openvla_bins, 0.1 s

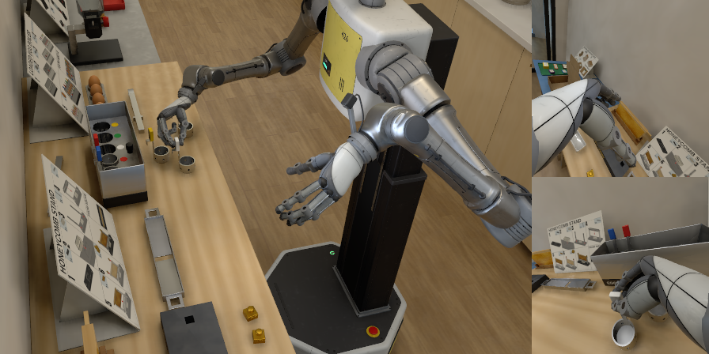R -278 -108 1884, 19 97 -13, -95 15 -26, 7, tips 16 37 134, 26 61 135, 6 61 135, -11 44 66. L 42 23 1168, -85 31 43, 12 -68 73, 104, tips 9 10 133, 25 -112 135, 6 -113 135, -11 -113 131. Base. Camera 1267, 6 -76 -65

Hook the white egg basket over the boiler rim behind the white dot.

128 124 124 128 128 128 0 128 128 128 128 128 128 128 128 128 128 129 127 128 128 128 128 128 128 255 128 128 128 128 128 128 128 128 128 128 128 128 128 128 128
